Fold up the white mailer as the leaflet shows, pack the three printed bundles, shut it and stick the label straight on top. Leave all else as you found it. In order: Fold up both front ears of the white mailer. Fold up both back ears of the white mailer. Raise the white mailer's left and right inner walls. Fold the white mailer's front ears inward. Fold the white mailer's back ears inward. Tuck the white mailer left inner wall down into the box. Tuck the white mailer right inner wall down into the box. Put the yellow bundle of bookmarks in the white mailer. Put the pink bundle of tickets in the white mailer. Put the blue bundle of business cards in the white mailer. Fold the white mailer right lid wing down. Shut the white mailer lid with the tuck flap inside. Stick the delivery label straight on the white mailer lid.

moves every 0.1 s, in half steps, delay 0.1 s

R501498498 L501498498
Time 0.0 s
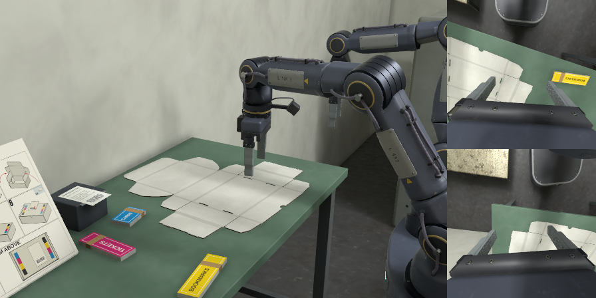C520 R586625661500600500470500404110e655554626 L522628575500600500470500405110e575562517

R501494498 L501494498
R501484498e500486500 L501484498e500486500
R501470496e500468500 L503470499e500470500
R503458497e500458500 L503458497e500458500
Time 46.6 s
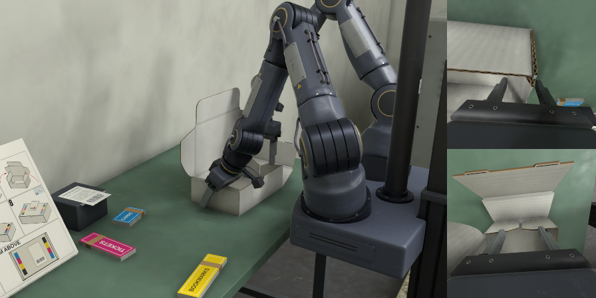C520 R531657658500600500582500443070e579537660 L494670614459587529443500418056e544545598

L499500497500500500460
L496500494499498502467
hold
hold
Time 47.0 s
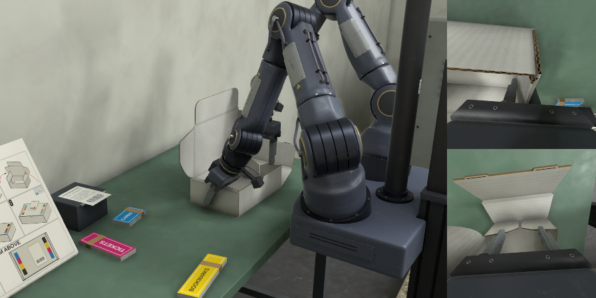C520 R531657658500600500582500443070e579537660 L493670613459587528443500418014e543545597

hold
hold
L503500503500500500496
L503500503500500500505
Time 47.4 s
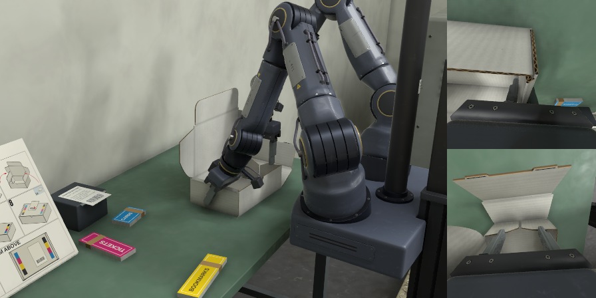C520 R531657658500600500582500443070e579537660 L493670613459587528444500417012e543545598

hold
hold
L505502504
hold
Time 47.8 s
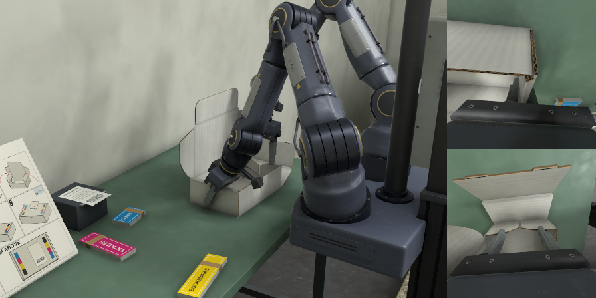C520 R531657658500600500582500443070e579537660 L493670612459587528444500417011e543545598

L504506506
L504510506
L504514506
L504518506500502500500
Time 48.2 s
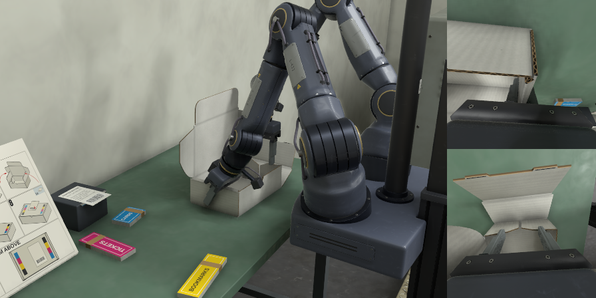C520 R531657658500600500582500443070e579537660 L493670612458587528444499417011e544546598

L504520506
L504524506
L504526506
L504528506
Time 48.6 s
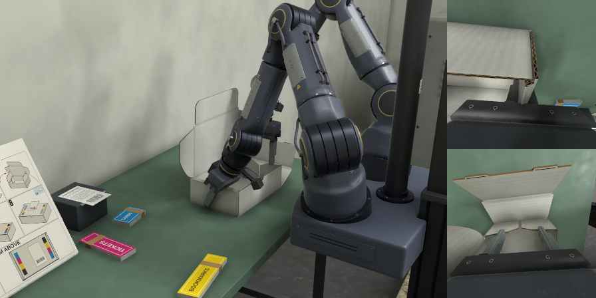C520 R531657658500600500582500443070e579537661 L493671612460588526444499417012e542546598

L503528508
hold
hold
L501514507
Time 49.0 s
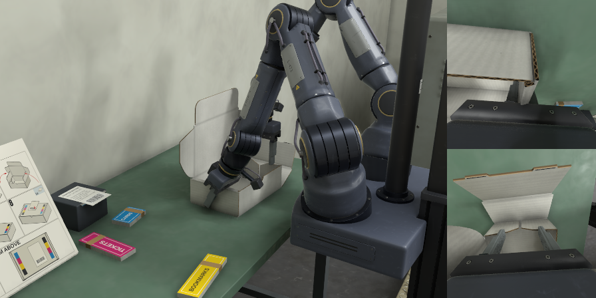C520 R531657658500600500582500443070e579537661 L493672612461588526444499417011e541546598

L501506507
L501496507
L501490507
hold
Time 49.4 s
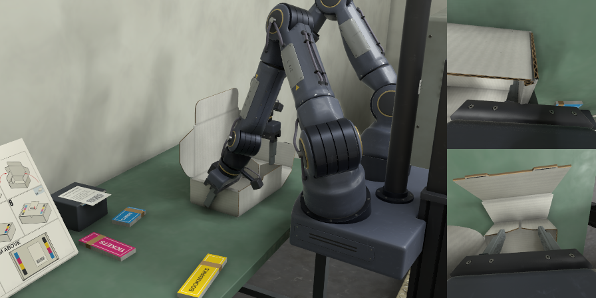C520 R531657658501600500582499443070e579537660 L493671612460588527444500417010e542545597

hold
L503502508
L503510508
L503516508
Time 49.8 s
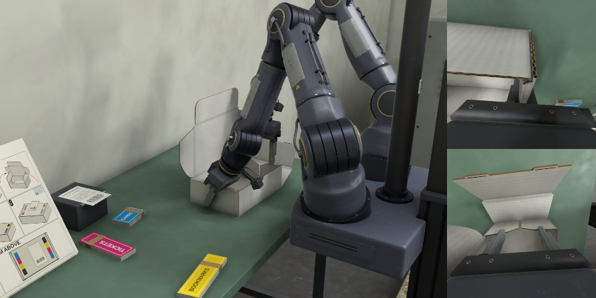C520 R531657658500600500582500443070e579537660 L493671612460587527444499417010e542546598

L504522506
L504528506
L504532506
L503530508
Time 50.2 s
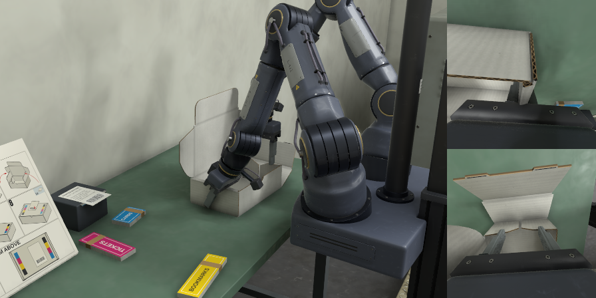C520 R531657658500600500582500443070e579537660 L493672612461588526444500417010e541546598

hold
hold
L501516507
L501504507
